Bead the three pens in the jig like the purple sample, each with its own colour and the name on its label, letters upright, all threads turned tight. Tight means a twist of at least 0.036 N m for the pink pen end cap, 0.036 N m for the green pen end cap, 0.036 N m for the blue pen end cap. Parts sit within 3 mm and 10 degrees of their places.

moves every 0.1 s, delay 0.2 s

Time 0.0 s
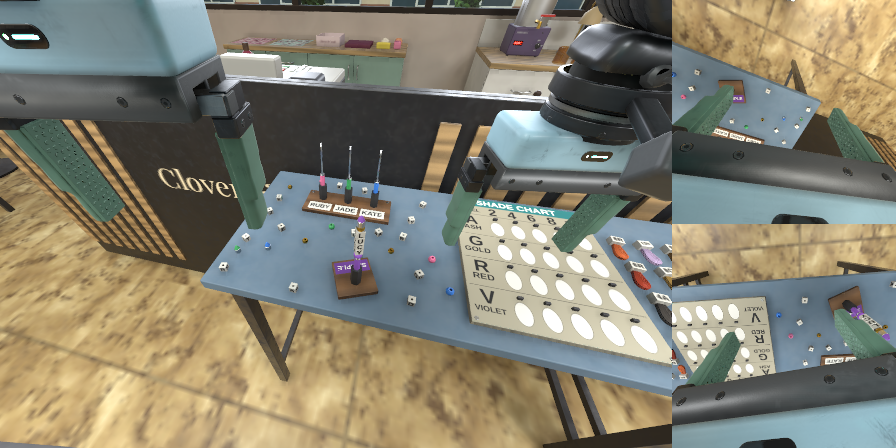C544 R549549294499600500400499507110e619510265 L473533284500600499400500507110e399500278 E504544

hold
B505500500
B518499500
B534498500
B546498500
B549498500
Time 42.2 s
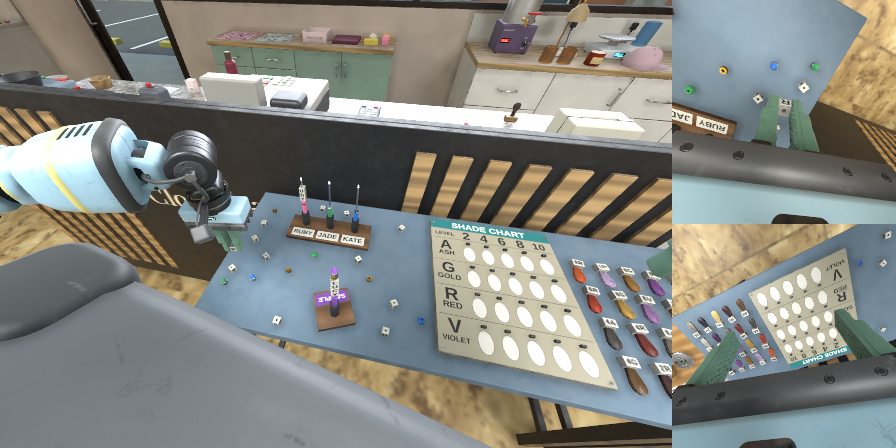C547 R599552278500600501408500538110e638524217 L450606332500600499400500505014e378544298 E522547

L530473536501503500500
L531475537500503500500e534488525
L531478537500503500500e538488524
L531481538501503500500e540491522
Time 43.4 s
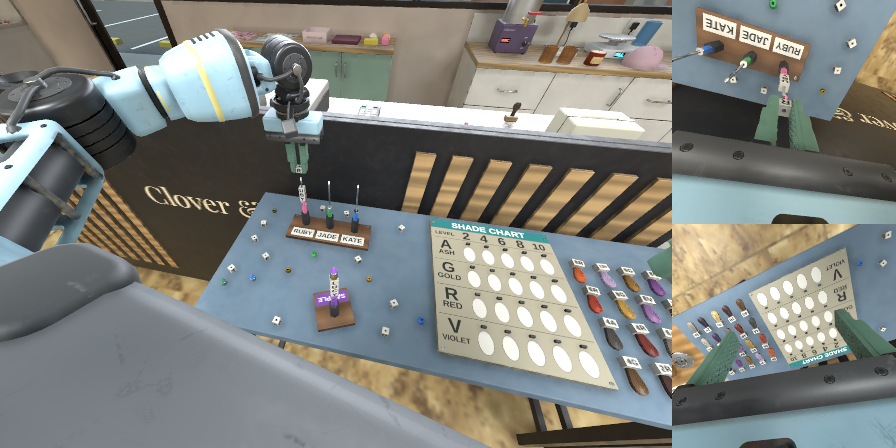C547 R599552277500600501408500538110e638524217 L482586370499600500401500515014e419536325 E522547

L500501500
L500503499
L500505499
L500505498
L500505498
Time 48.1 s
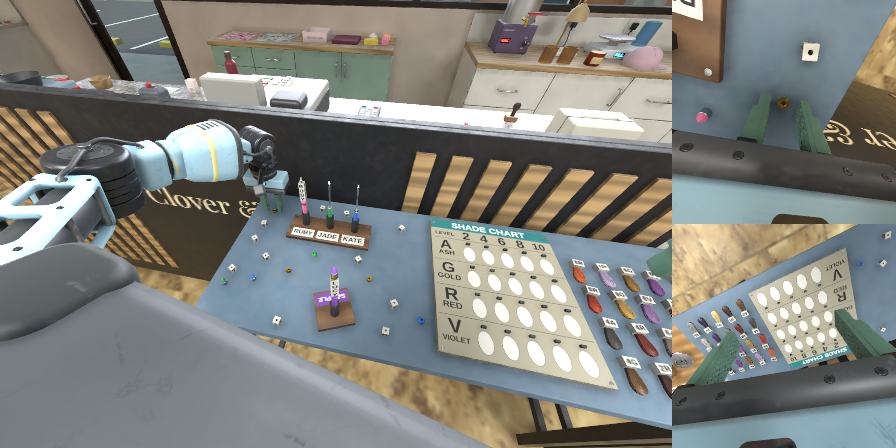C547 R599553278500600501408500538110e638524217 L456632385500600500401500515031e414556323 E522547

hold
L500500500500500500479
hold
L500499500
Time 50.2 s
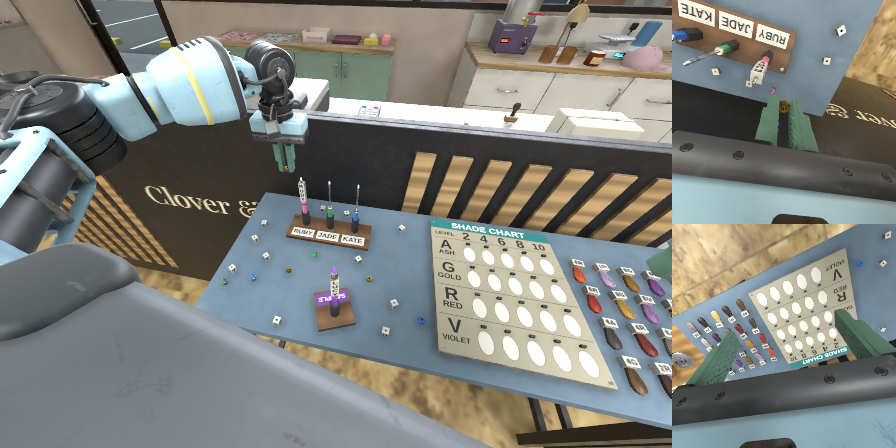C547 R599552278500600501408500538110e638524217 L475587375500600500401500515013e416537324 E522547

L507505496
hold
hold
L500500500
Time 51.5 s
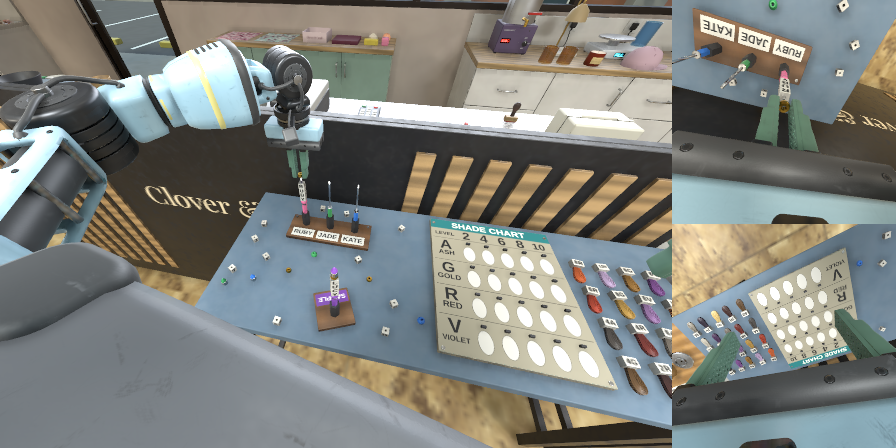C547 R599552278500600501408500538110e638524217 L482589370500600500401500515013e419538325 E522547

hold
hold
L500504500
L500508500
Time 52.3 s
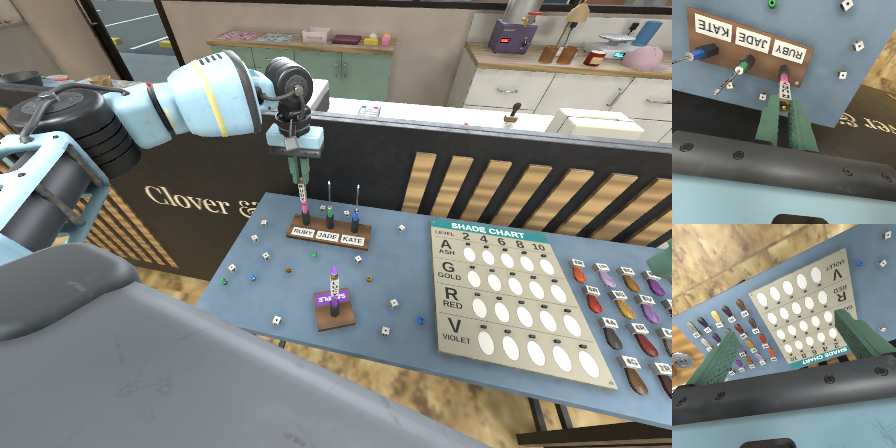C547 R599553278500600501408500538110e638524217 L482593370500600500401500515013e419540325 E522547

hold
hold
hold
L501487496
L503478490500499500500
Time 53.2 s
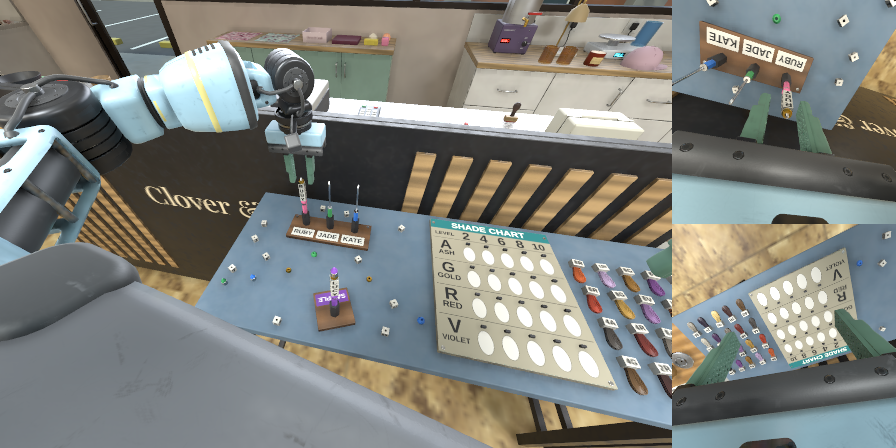C547 R599553278500600501408500538110e638524217 L484590363500600500401500513032e417537324 E522547

L507543472499496500500
L506545477500496500500
L504545483500496500500
L503541488500496500500
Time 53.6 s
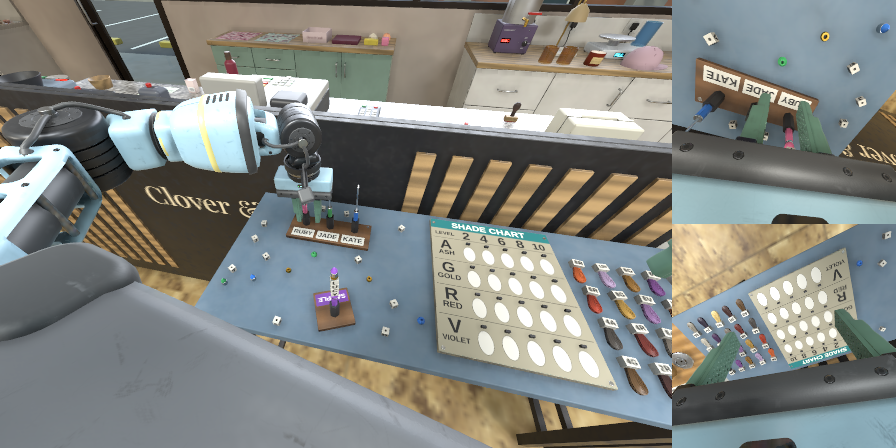C547 R599552278500600501408500538110e638524217 L488610347500600500400500506032e414546324 E522547

L502533493
L501522497
L500511500
hold
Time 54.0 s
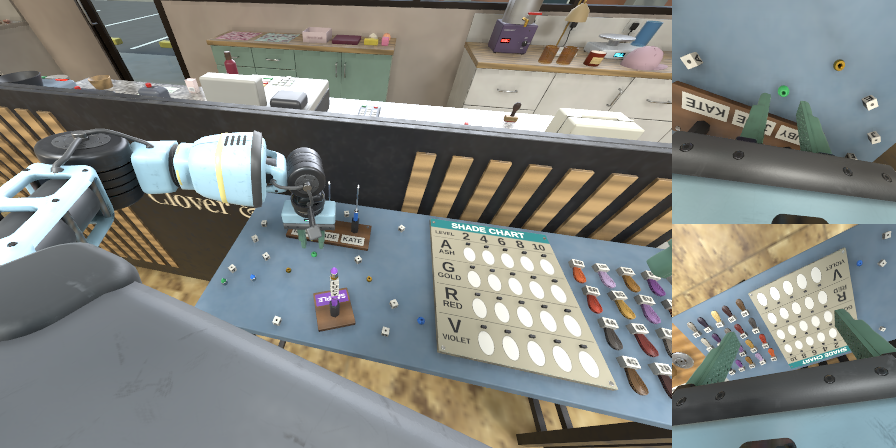C547 R599552278500600501408500538110e638524217 L489624343500600500400500503032e415552324 E522547

hold
hold
L500508500e501500500
L500517500e502504500
L500518500
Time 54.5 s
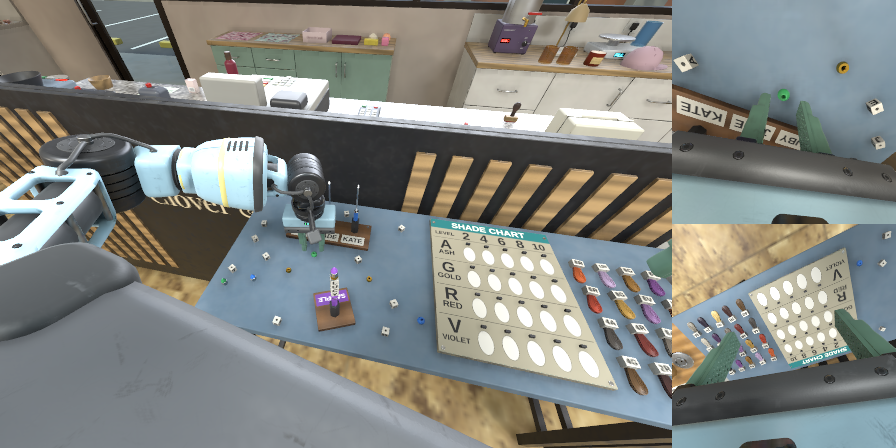C547 R599552278500600501408500538110e638524217 L489626343500600500400500503032e416554324 E522547

L500514499500500500480
L500506500
hold
hold
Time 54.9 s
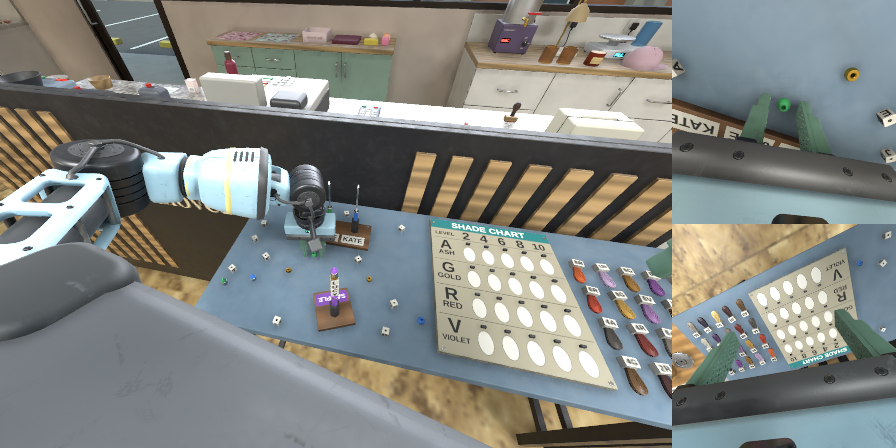C547 R599553278500600501408500538110e638524217 L489633343500600500400500503019e417556324 E522547

hold
L500500500500500500496
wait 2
L500487500500499500500
L500473501500497500500
L501462503500493500500
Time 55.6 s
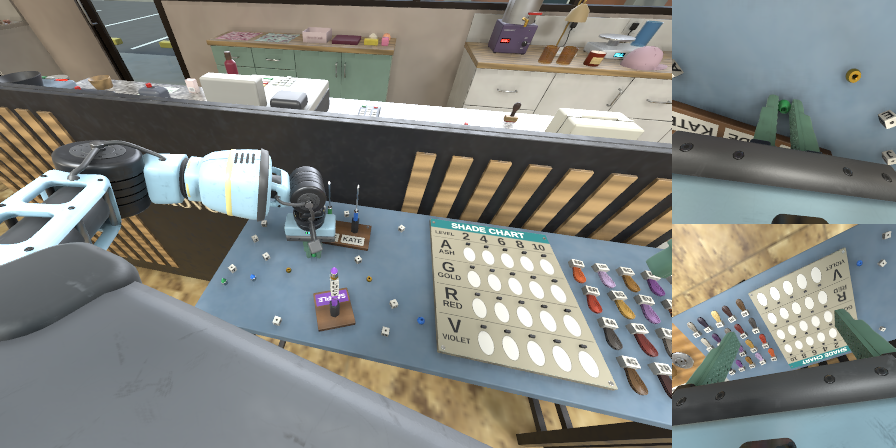C547 R599553278500600501408500538110e638524217 L489632343500600500400500503015e417556324 E522547

L502457503499489500500
L502454506500487500500
L503454509500487500500
L505456513500487500500e507478503
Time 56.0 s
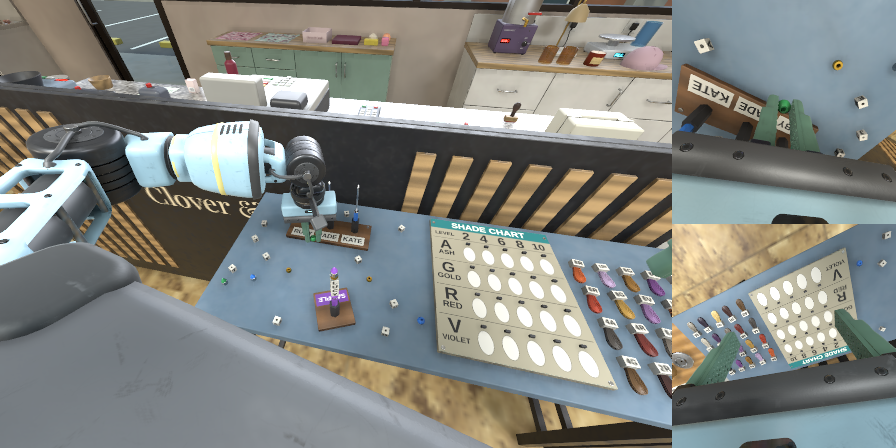C547 R599553278500600501408500538110e638524217 L489612345500600500401500487015e415548324 E522547

L507458517500487500500
L510460522500487500500
L512463526500486500500
L512474529500488500500
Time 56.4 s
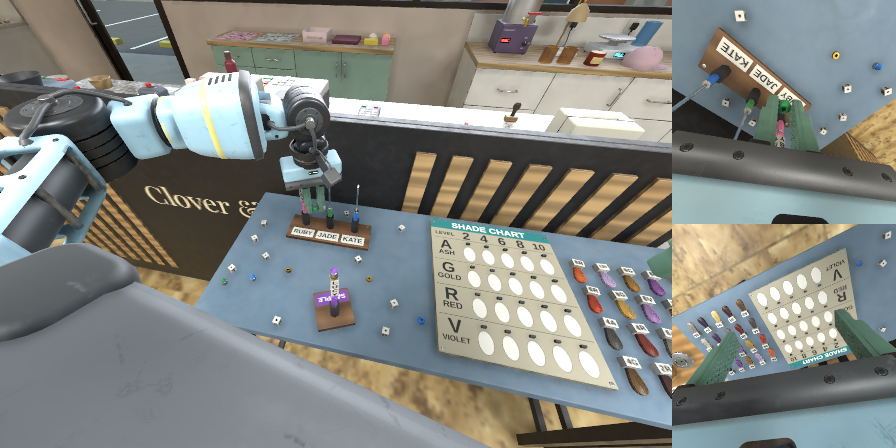C547 R599552277500600501408500538110e638524217 L492593353500600500406500467015e419539325 E522547

L512484530500490500500
L511494525500493500500
L508501518501497500500
L504503509501499500500
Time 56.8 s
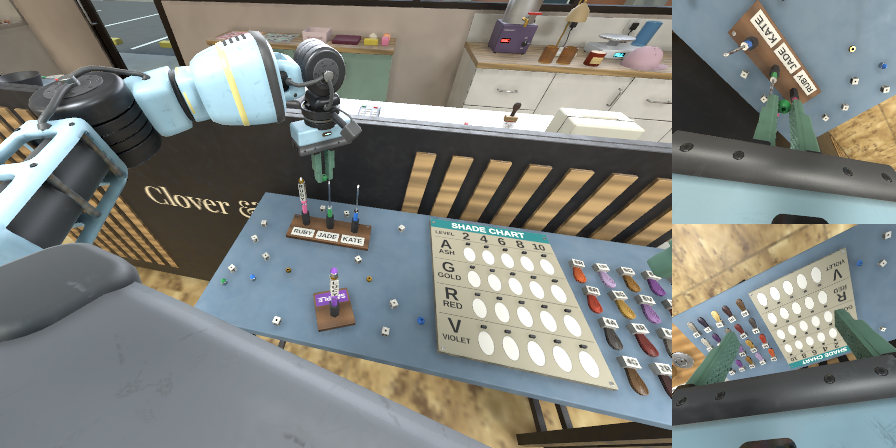C547 R599552277500600501408500538110e638524217 L497585365500600499412500453015e430536327 E522547

hold
hold
L499501500
L500503499
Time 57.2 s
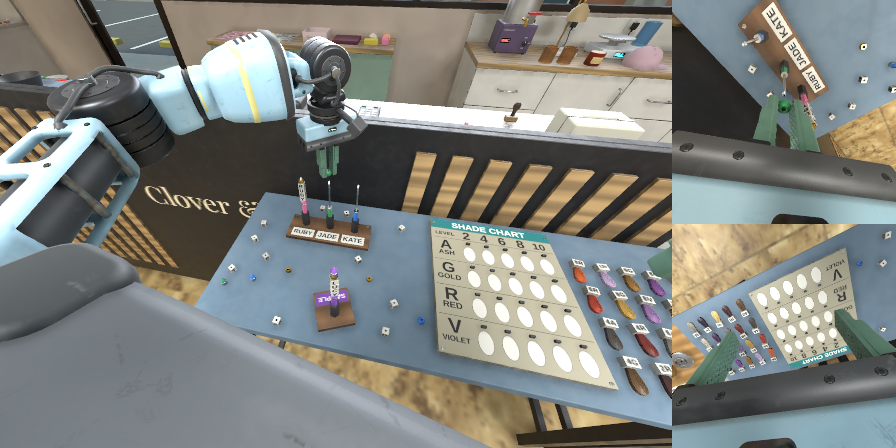C547 R599552277500600501408500538110e638524217 L498585367500600500412500452015e432536327 E522547

L501505499
L501505499
L502505498
L501506499
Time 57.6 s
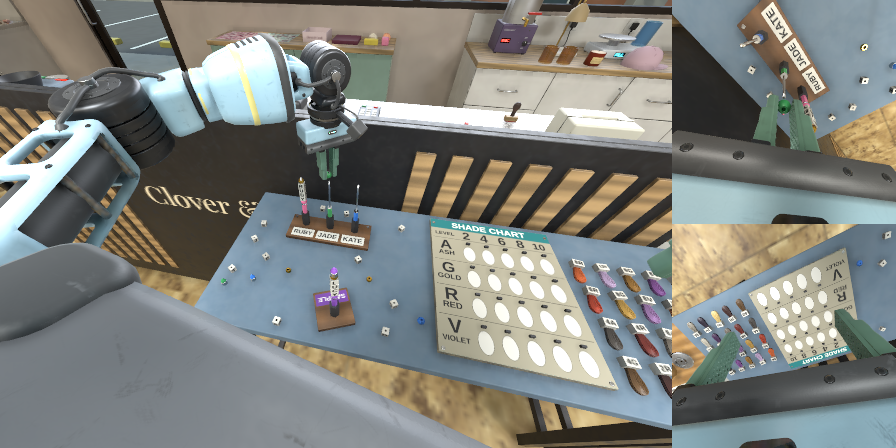C547 R599552277500600501408500538110e638524217 L499587367500600500412500452015e432536327 E522547

L500506500
L500505500
L500504500
L500503500
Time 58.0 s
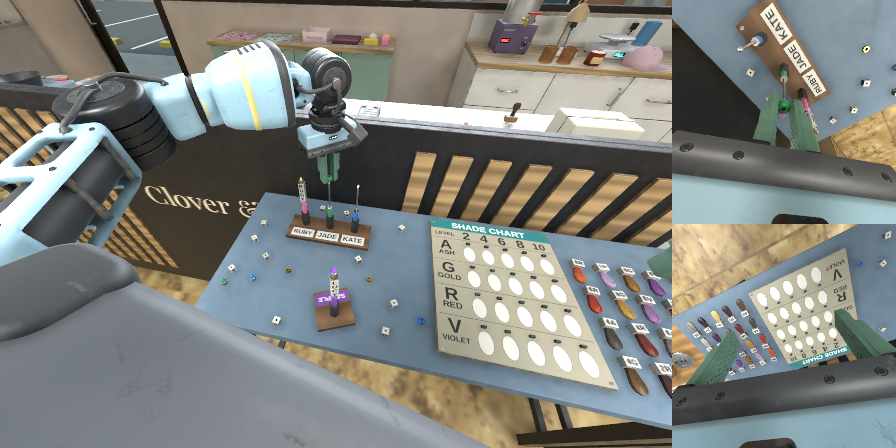C547 R599552277500600501408500538110e638524217 L499590366500600500412500452015e432538328 E522547

L500501500
hold
hold
L500512500
L500525500
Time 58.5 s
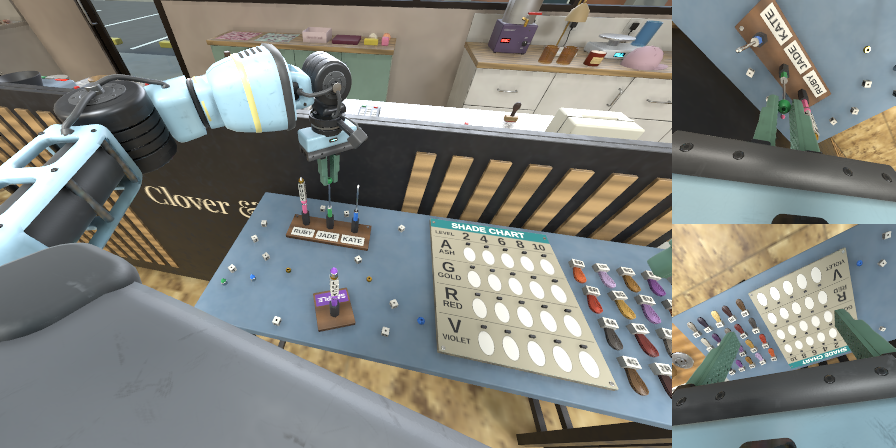C547 R599552277500600501408500538110e638524217 L499590366500600500412500452015e432538328 E522547

L500533500
L500534500
L500531500
L500524500e502507500
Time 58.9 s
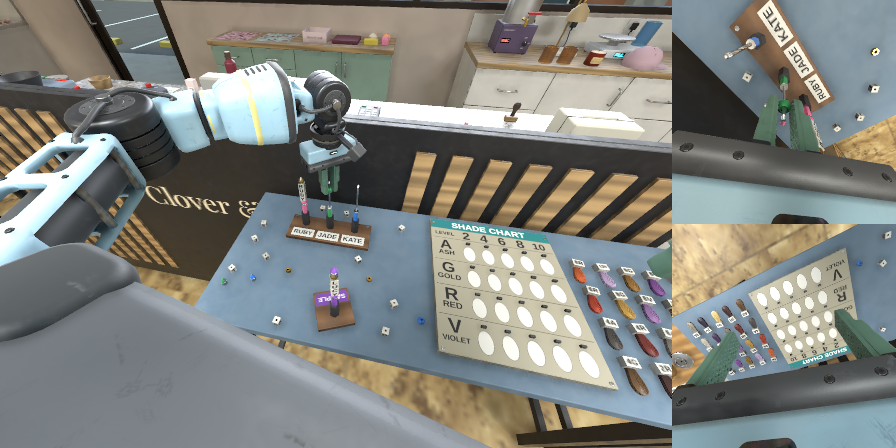C547 R599552277500600501408500538110e638524217 L499599366500600500412500452015e432542328 E522547

L500513500
L500504500500500500516
hold
L500500500
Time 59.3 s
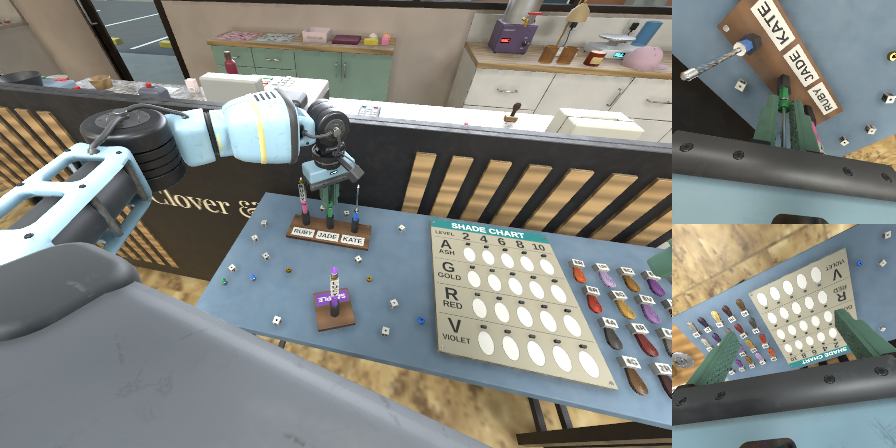C547 R599552278500600501408500538110e638524217 L499610366500600500412500452015e432547328 E522547

hold
hold
hold
L500487500
L499472501
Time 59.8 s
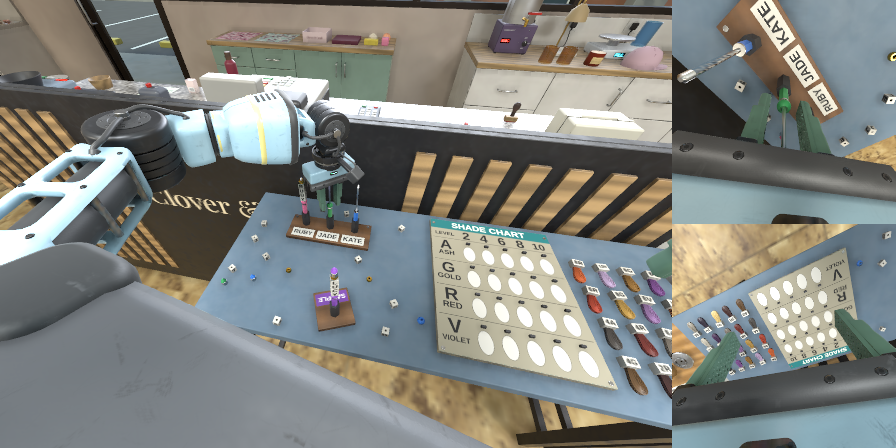C547 R599553278500600501408500538110e638524217 L499610366500600500412500452031e432547328 E522547

L496461505
L492456510
L486458517
L478466524
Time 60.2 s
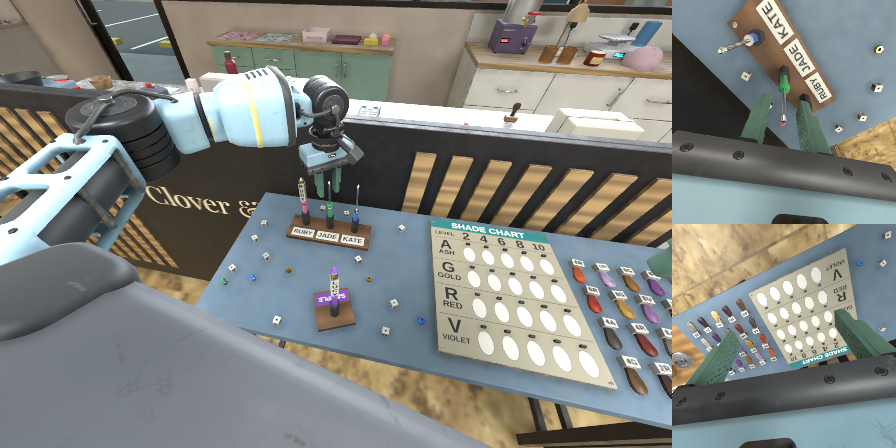C547 R599552278500600501408500538110e638524217 L497595369500600500412500452031e431540328 E522547

L470481528500503500500
L464494528500507500500
L460509521500509501500
L458519513500511500500
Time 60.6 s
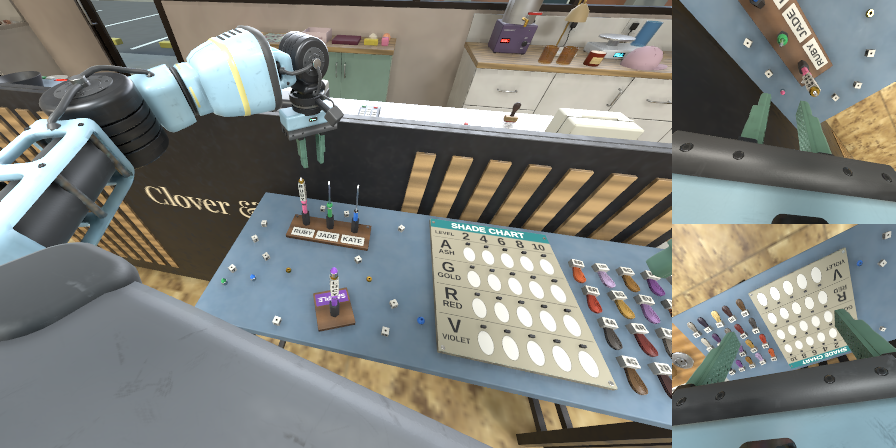C547 R599553278500600501408500538110e638524217 L485585380500600499410500457031e429536327 E522547

L459527502501511500500
L462530494501511500500
L466534487500511500500
L470535484500511500500
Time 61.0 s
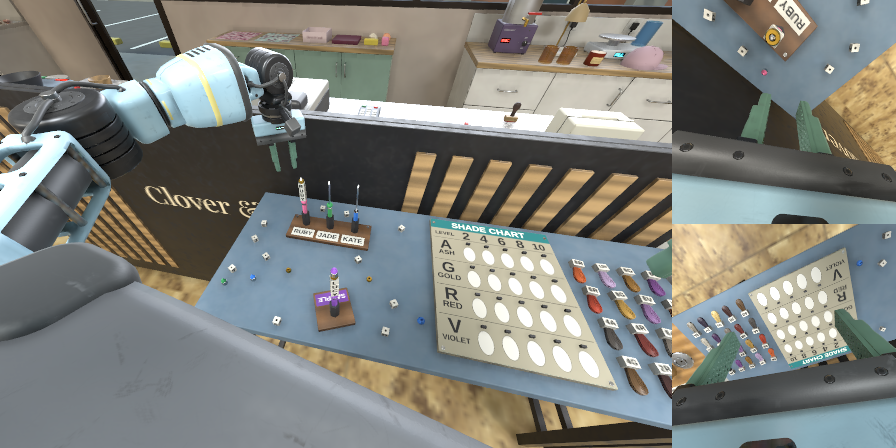C547 R599553278500600501408500538110e638524217 L469594382500600500405500470031e419540325 E522547

L473538482500511500500
L477538481500511500500e474510487
L481538484500510500500
L486535488500508500500
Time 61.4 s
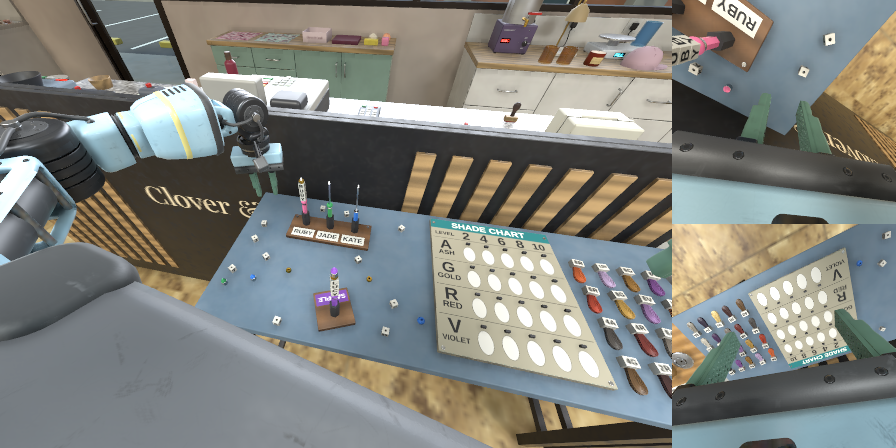C547 R599552278500600501408500538110e638524217 L455612374500600500401500489031e402547318 E522547

L493527493500505500500
L497519497500503500500
L499510499
hold
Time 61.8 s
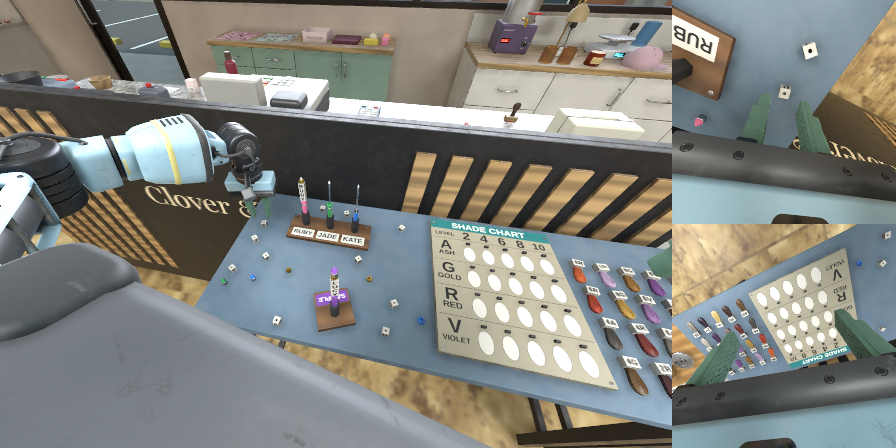C547 R599552278500600501408500538110e638524217 L451624370501600500400501498031e398551316 E522547

hold
L500509501
L500517501
L500518500
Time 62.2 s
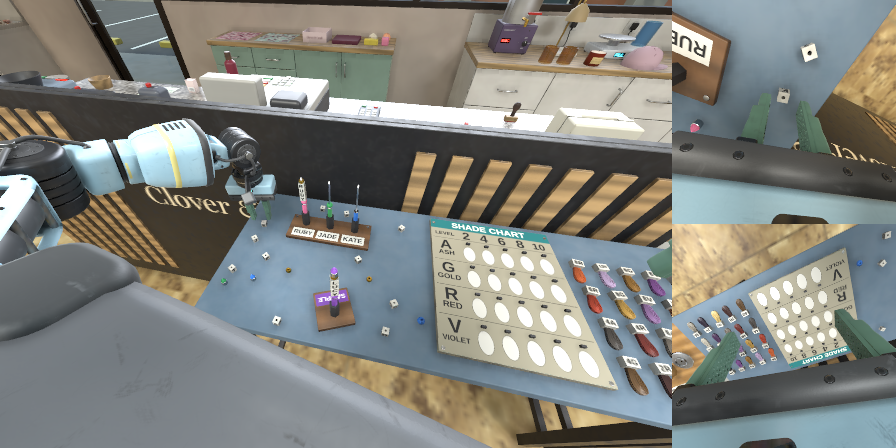C547 R599552278500600501408500538110e638524217 L451627371501600500400501498031e399552316 E522547

L501513500500500500479
hold
hold
hold
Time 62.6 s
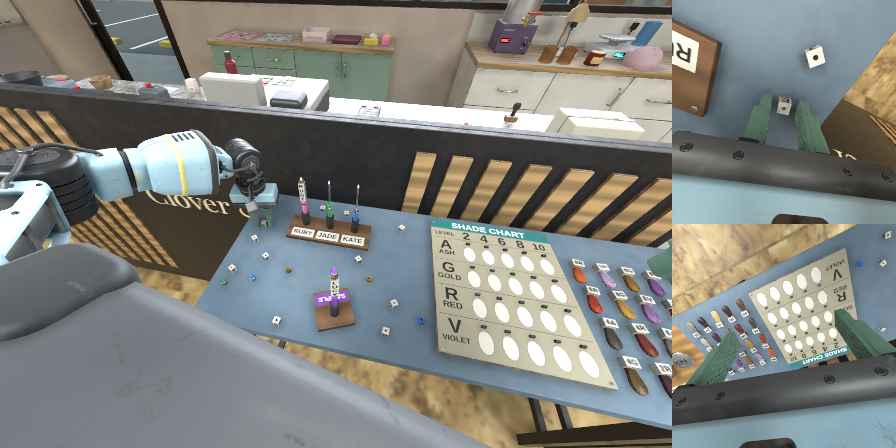C547 R599552278500600501408500538110e638524217 L451633370500600500400500498014e400555316 E522547

hold
L500500500500500500496
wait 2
L500485500
L501469500500501500500
L505457500500502500500
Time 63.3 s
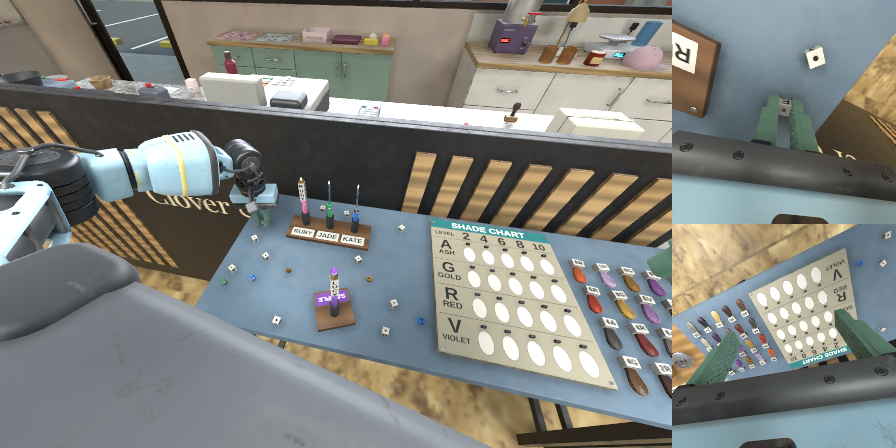C547 R599552278500600501408500538110e638524217 L451632370500600500400500498014e400555316 E522547

L510452499499503501500
L515450499499503501500e505479504
L520452499500504500500
L526456498500504500500
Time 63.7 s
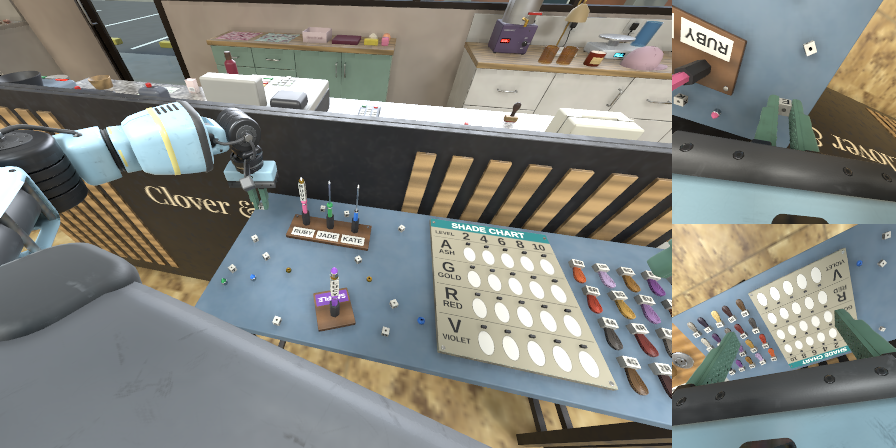C547 R599552278500600501408500538110e638524217 L454612370500600500400500502014e399549316 E522547

L531458497500503500500
L536463497500503500500
L541467497500504500500
L545475497500504500500
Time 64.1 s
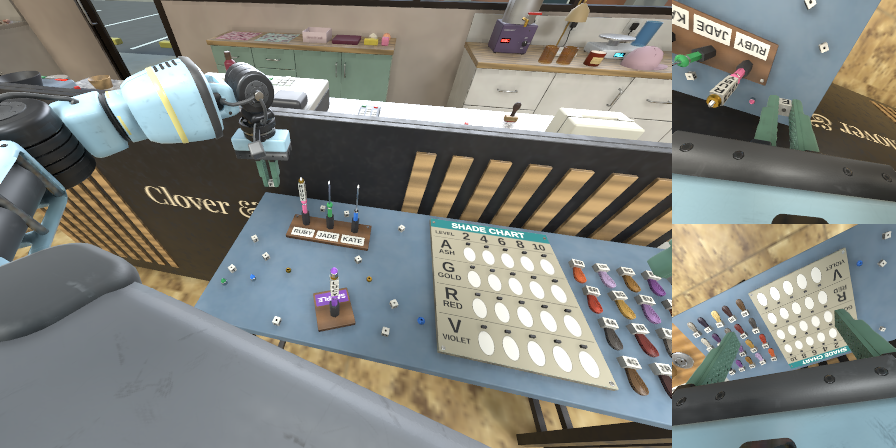C547 R599552277500600501408500538110e638524217 L466593369500600500400500507014e405541320 E522547

L548482497500504500500
L547492497500503500500e538491509
L543501497500503500500
L532507498
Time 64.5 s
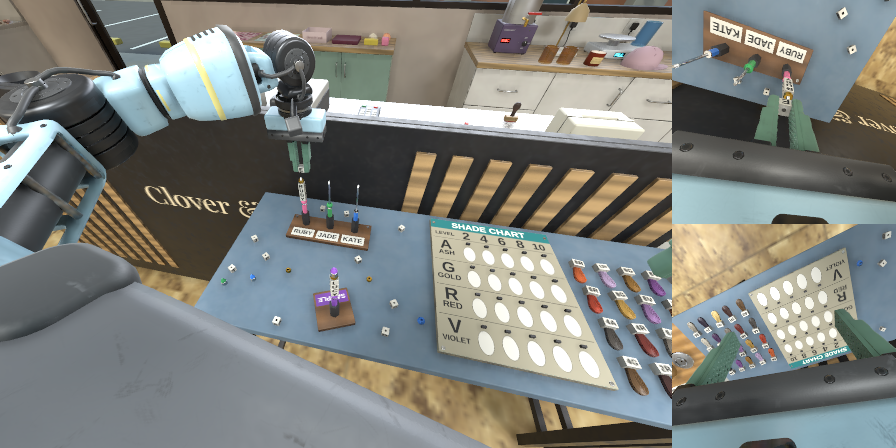C547 R599552278500600501408500538110e638524217 L488583368500600500401500513014e424535326 E522547

L521509499
L510505500
hold
hold
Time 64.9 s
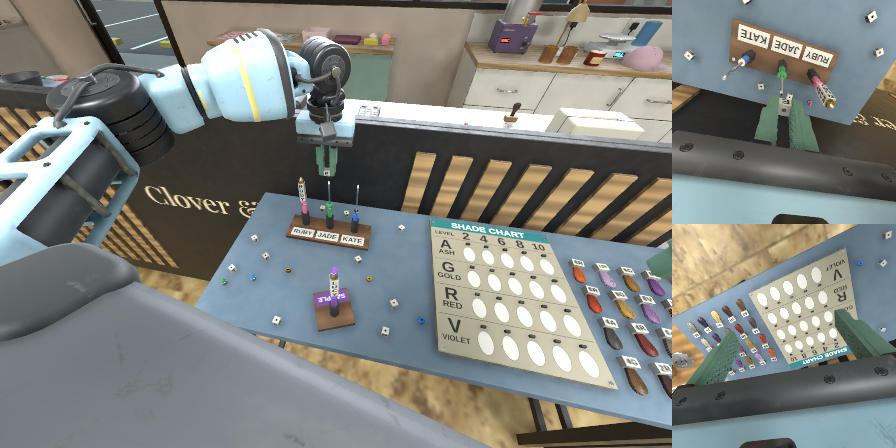C547 R599552278500600501408500538110e638524217 L499586367499600500401500515014e433536327 E522547

hold
hold
L500502499
L500504498
L500505498
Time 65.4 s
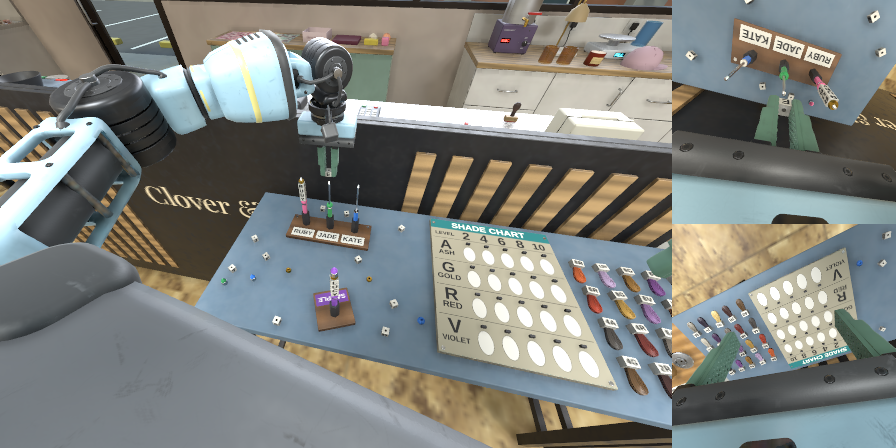C547 R599552278500600501408500538110e638524217 L499586367500600500401500515014e432536328 E522547

L500505498
L500505499
L500506499
L500506500
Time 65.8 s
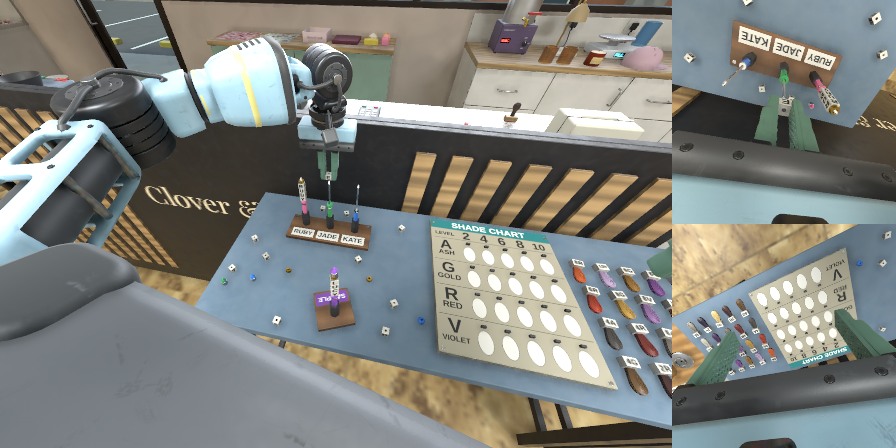C547 R599552278500600501408500538110e638524217 L499588366500600500401500515014e432537328 E522547

L500506500
hold
L500501500
hold
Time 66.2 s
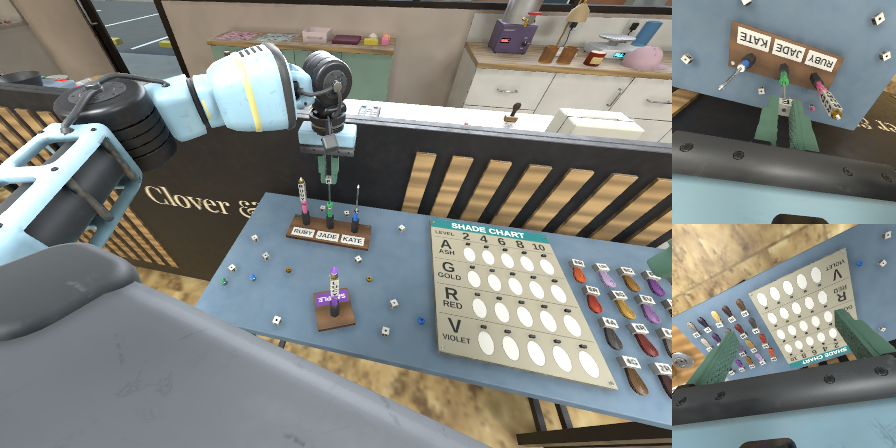C547 R599552278500600501408500538110e638524217 L499590366500600500401500515014e432538328 E522547

hold
L500510500
L500521500
L500528500
L500529500
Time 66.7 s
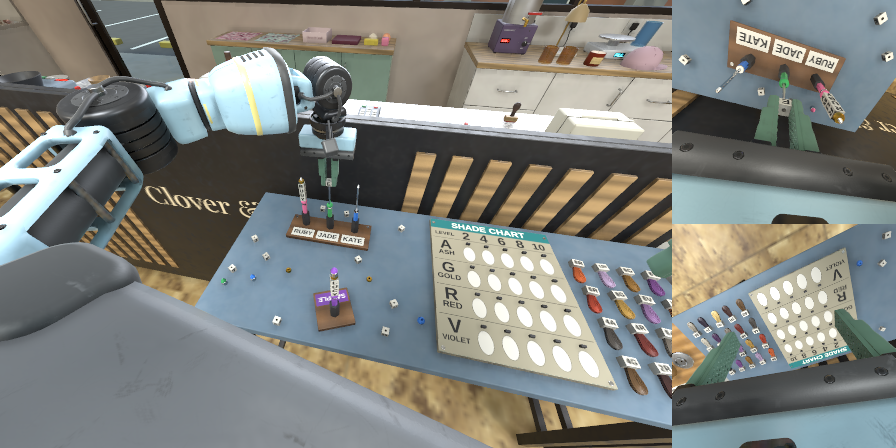C547 R599552278500600501408500538110e638524217 L499594366500600500401500515014e432539328 E522547

L500526500
L500519500
L500511500
L500504500500501500517
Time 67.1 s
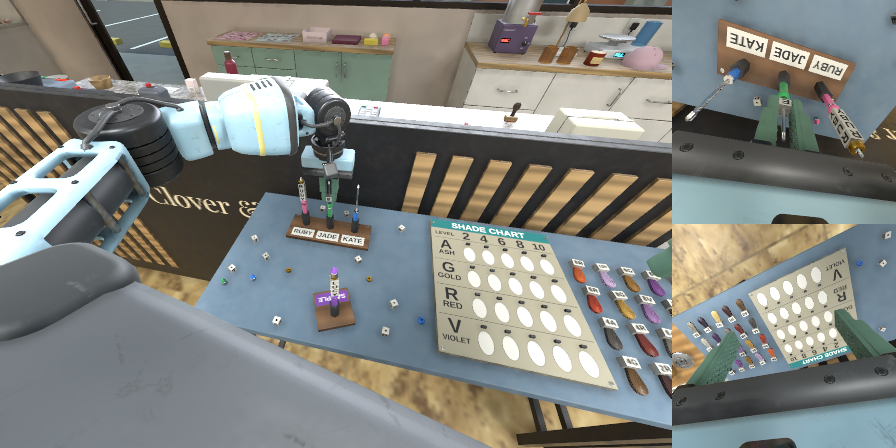C547 R599552278500600501408500538110e638524217 L499605366500600500401500515014e432544328 E522547

hold
hold
hold
hold
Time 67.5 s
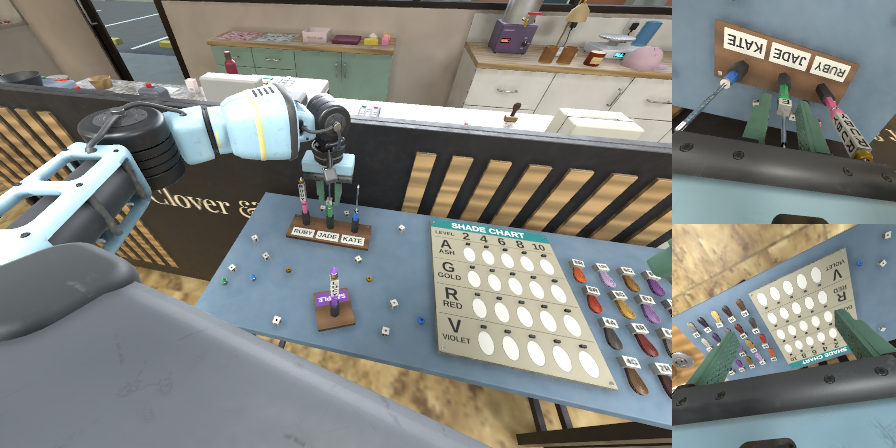C547 R599552278500600501408500538110e638524217 L499607366500600500401500516031e432546328 E522547

hold
L501489494
L501478485
L503476470500501500500
L504481456500502500500
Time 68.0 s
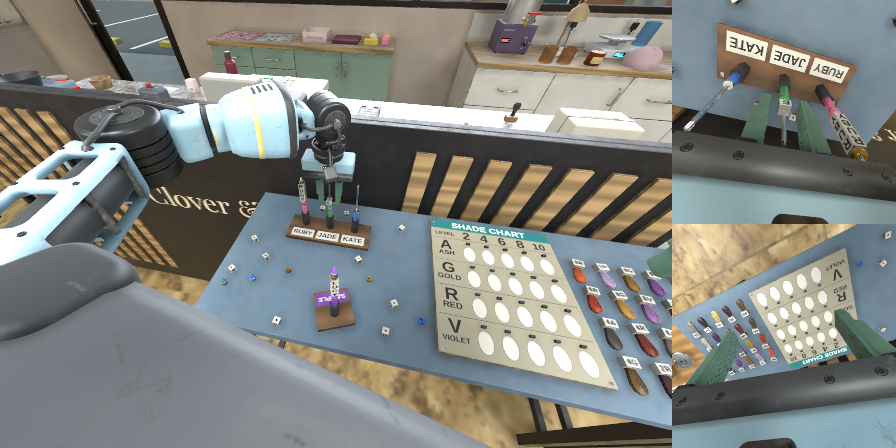C547 R599552278500600501408500538110e638524217 L499604364500600500401500516031e431545328 E522547

L506485451500503500500
L509488450499503500500e495491499
L513492448499502500500
L516494449499502500500
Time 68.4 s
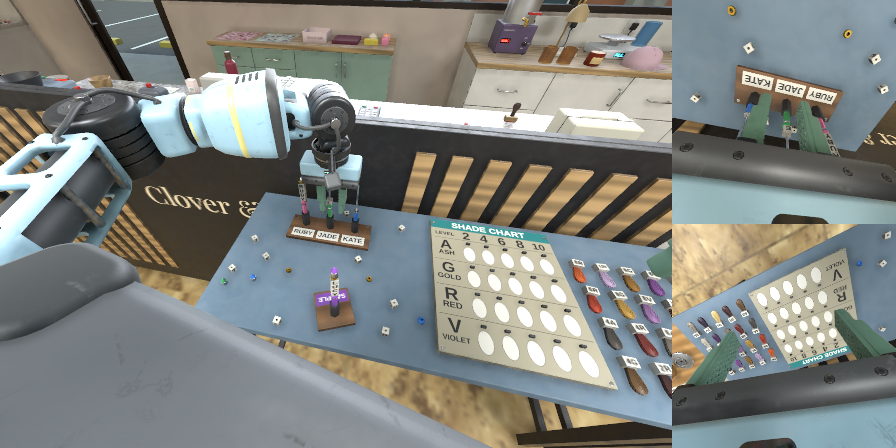C547 R599552278500600501408500538110e638524217 L502595343500600500402500520031e426540327 E522547

L519498449499503500500
L521502452500503500500
L524507453500503500500
L527512455
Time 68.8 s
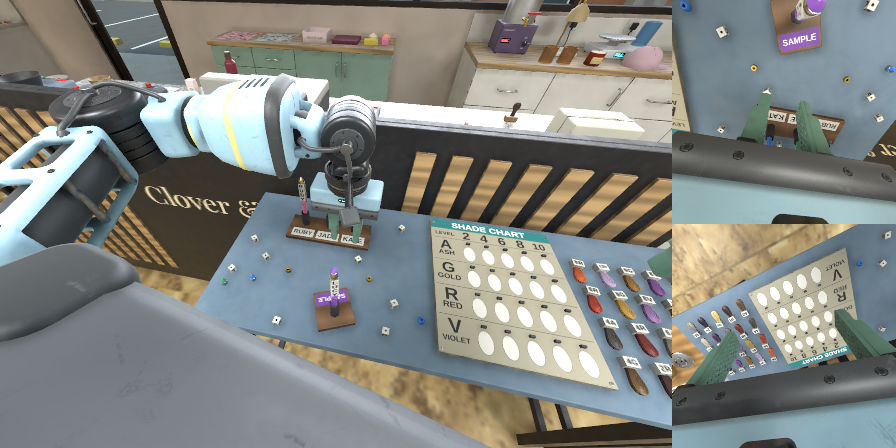C547 R599552277500600501408500538110e638524217 L509594323500600500403500523031e430539327 E522547

L528520459499502500500e537507500
L527526464499503500500
L523534470500503500500
L519541476500502500500
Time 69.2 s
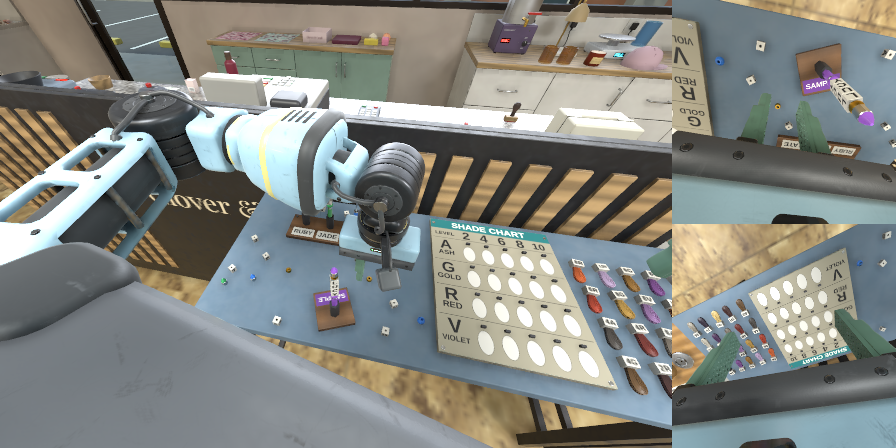C547 R599553278500600501408500538110e638524217 L520601304500600500404500527031e445541329 E522547

L513541485500502499500
L508538491500502499500
L503530496
L501520498
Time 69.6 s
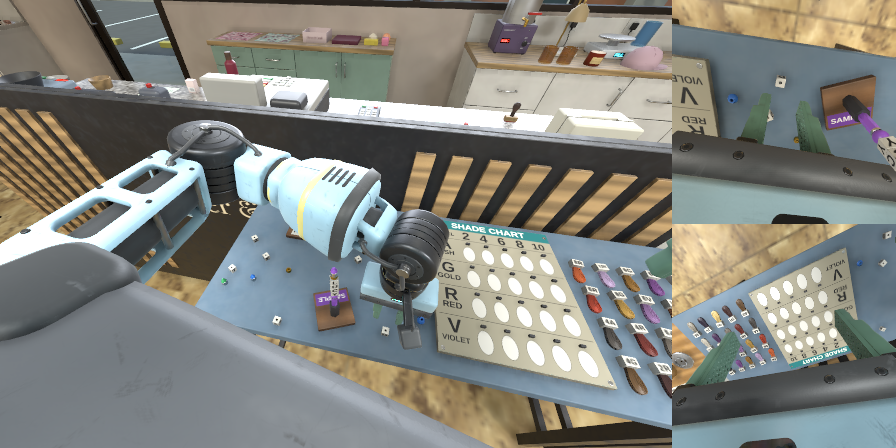C547 R599553278500600501408500538110e638524217 L528620295500600500405500530031e458553326 E522547

L500510500
hold
hold
L500499500
